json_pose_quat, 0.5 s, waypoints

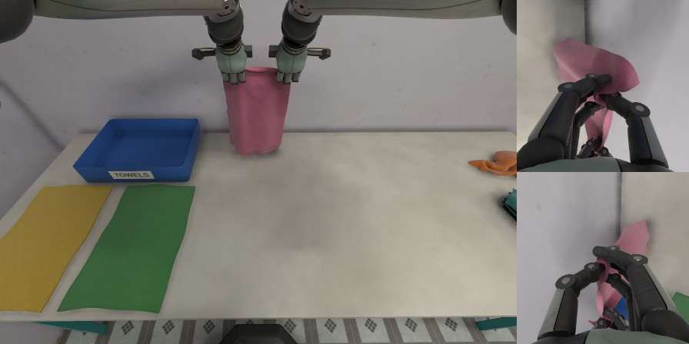R 788 -83 386, 67 1 -75, -75 -1 -67, 0, tips 0 -2 142, 23 -5 141, 0 13 148, -23 -1 142. L 787 68 386, 66 1 -75, 75 0 66, 0, tips 0 2 142, 23 3 142, 0 -15 149, -23 0 143. Base. Head 0 48. Camera 135 0 665, 67 0 -75, 0 -100 0
{"right": {"position": [0.788, -0.083, 0.386], "rotation": [0.255, -0.664, 0.657, -0.249], "gripper": 0.000, "thumb": [0.000, -0.002, 0.142], "index": [0.023, -0.005, 0.141], "middle": [0.000, 0.013, 0.148], "ring": [-0.023, -0.001, 0.142]}, "left": {"position": [0.787, 0.068, 0.386], "rotation": [0.250, 0.659, 0.663, 0.253], "gripper": 0.000, "thumb": [0.000, 0.002, 0.142], "index": [0.023, 0.003, 0.142], "middle": [0.000, -0.015, 0.149], "ring": [-0.023, 0.000, 0.143]}, "base": [0.000, 0.000, 0.000], "head": [-0.002, 0.837]}

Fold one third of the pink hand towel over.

{"right": {"position": [0.747, -0.084, 0.354], "rotation": [0.250, -0.666, 0.659, -0.244], "thumb": [0.000, 0.015, 0.132], "middle": [0.000, -0.006, 0.140], "ring": [-0.023, -0.004, 0.141]}, "left": {"position": [0.746, 0.068, 0.355], "rotation": [0.247, 0.660, 0.664, 0.250], "thumb": [0.000, -0.014, 0.131], "index": [0.023, 0.005, 0.140], "middle": [0.000, 0.007, 0.141], "ring": [-0.023, 0.005, 0.141]}}
